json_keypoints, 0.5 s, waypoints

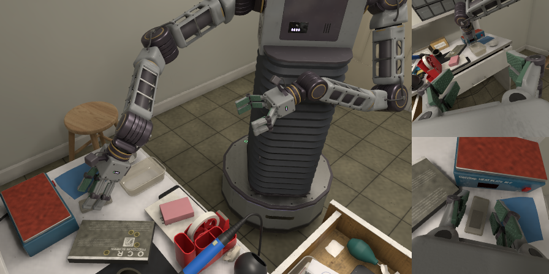R 722 -648 39, 34 -54 -77, -85 -53 0, 56. L 469 -230 140, 39 -87 -30, -91 -41 0, 104. Camera 1258 -292 707, -77 -6 -64, -8 100 0
{"right": {"points": [681.0, -582.6, 130.7, 753.8, -627.7, 38.5, 689.5, -668.1, 38.7]}, "left": {"points": [422.4, -125.3, 175.7, 412.5, -255.0, 139.4, 525.8, -204.3, 139.6]}}

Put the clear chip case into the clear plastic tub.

{"right": {"points": [680.5, -582.1, 128.6, 745.3, -632.2, 36.4, 697.1, -662.6, 36.6]}, "left": {"points": [422.5, -125.2, 175.3, 412.7, -254.9, 139.1, 525.9, -204.3, 139.3]}}
